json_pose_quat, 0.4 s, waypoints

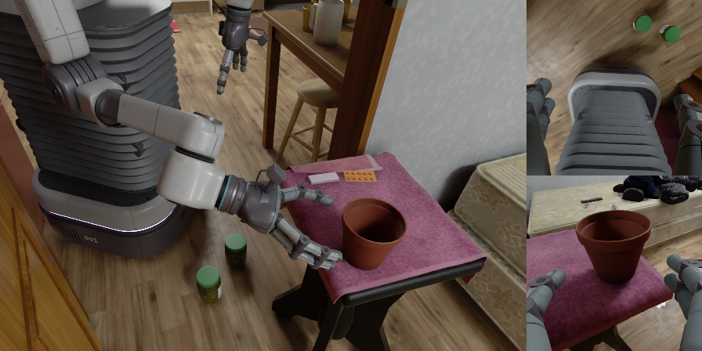R 721 -416 591, 94 17 -31, 17 -98 0, 109, tips 0 -62 146, 12 64 147, -12 64 147. L 405 13 614, -13 0 -99, 0 -100 0, 126, tips 0 75 145, 12 -74 147, -12 -74 147. Camera 705 -813 1012, -18 74 -64, 96 27 5
{"right": {"position": [0.721, -0.416, 0.591], "rotation": [0.052, -0.805, -0.071, -0.586], "gripper": 0.109, "thumb": [0.000, -0.062, 0.146], "index": [0.012, 0.064, 0.147], "middle": [-0.012, 0.064, 0.147]}, "left": {"position": [0.405, 0.013, 0.614], "rotation": [0.001, -0.998, 0.000, 0.065], "gripper": 0.126, "thumb": [0.000, 0.075, 0.145], "index": [0.012, -0.074, 0.147], "middle": [-0.012, -0.074, 0.147]}}

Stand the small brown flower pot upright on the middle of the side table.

{"right": {"position": [0.773, -0.410, 0.564], "rotation": [0.053, -0.806, -0.070, -0.585], "gripper": 0.102, "thumb": [0.000, -0.060, 0.146], "index": [0.012, 0.060, 0.147], "middle": [-0.012, 0.060, 0.147]}, "left": {"position": [0.405, 0.013, 0.613], "rotation": [0.000, -0.998, 0.000, 0.066]}}
